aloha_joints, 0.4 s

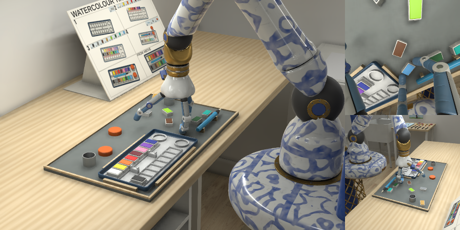R joints -17 30 -39 117 28 43 119, 449 -103 27, 0 0 -100, -93 -37 0, 100, tips 0 -112 126, 29 17 146, -25 14 147. Torso joints 528. Base. Camera -178 1164 716, 41 -81 -42, -89 -45 0
[-0.303, 0.526, -0.682, 2.039, 0.488, 0.746, 2.075, 0.70, 0.000, -0.112, 0.126, 0.029, 0.017, 0.146, -0.025, 0.014, 0.147, 0.528, 0.000, 0.000, 0.000]

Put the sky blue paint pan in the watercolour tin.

[-0.303, 0.525, -0.683, 2.039, 0.488, 0.746, 2.075, 0.65, 0.000, -0.112, 0.126, 0.021, 0.013, 0.147, -0.022, 0.013, 0.147, 0.528, 0.000, 0.000, 0.000]
